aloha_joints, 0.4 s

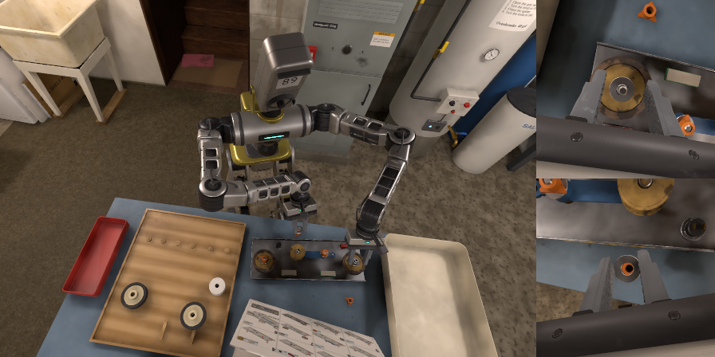R joints 100 9 -99 108 -108 84 98, 414 39 64, 42 1 -91, 5 -100 1, 27. L joints 110 41 -113 90 -91 59 38, 577 192 91, 42 -10 -90, -23 -97 0, 42. Torso joints 356. Base. Camera 776 -221 1014, -53 17 -83, 23 97 5
[1.916, 0.708, -1.974, 1.579, -1.581, 1.035, 0.658, 0.38, 1.745, 0.158, -1.721, 1.879, -1.877, 1.458, 1.710, 0.24, 0.356, 0.000, 0.000, 0.000]

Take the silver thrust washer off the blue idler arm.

[1.886, 0.711, -1.986, 1.588, -1.609, 1.011, 0.677, 0.38, 1.681, 0.136, -1.782, 1.877, -1.962, 1.429, 1.776, 0.15, 0.356, 0.000, 0.000, 0.000]
